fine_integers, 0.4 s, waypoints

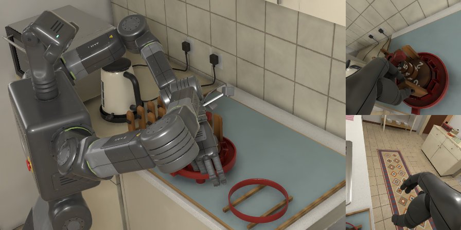R 329 -344 275, 26 -11 -96, -39 -92 0, 59, tips 15 10 125, 23 84 125, 6 83 126, -10 40 66, -22 39 59. L 399 -34 188, 0 3 -100, -67 -74 -2, 1, tips 16 -35 124, 17 -57 126, 7 -45 63, -11 -43 56, -22 -42 51. Base. Camera -188 -1380 1186, 31 79 -53, 91 -40 -7
32909,-34388,27548,29938,-6130,4288,5850,1466,990,12460,2335,8368,12546,602,8312,12578,-1003,4024,6560,-2163,3895,5918,39926,-3386,18818,-29029,11179,203,55,1564,-3516,12409,1670,-5661,12581,660,-4481,6311,-1056,-4280,5593,-2216,-4218,5059,0,0,0

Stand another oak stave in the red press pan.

32910,-34366,27576,29934,-6127,4289,5850,1473,1020,12460,2330,8363,12548,598,8282,12580,-1010,4018,6559,-2106,3897,5894,39973,-3342,16065,-29032,11183,176,0,1809,-5020,11903,1888,-4077,11979,659,-4485,6306,-1078,-4308,5589,-2145,-4133,5116,-7,-9,-2
